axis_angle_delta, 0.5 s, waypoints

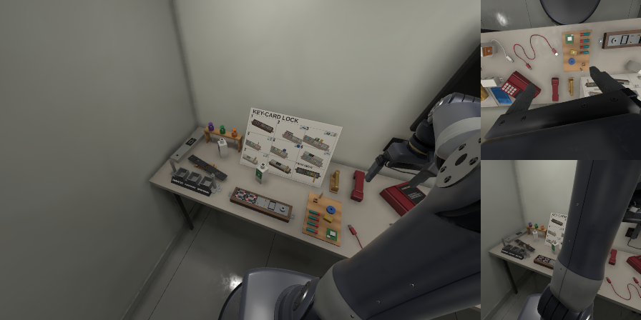R 407 -212 338, 0 0 -100, 0 100 0, 110. Base. Camera 18 166 768, 67 12 -73, 17 -99 0

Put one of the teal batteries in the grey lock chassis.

position: 0.1 0.1 0.0
base: 5.6 13.2 -6.8
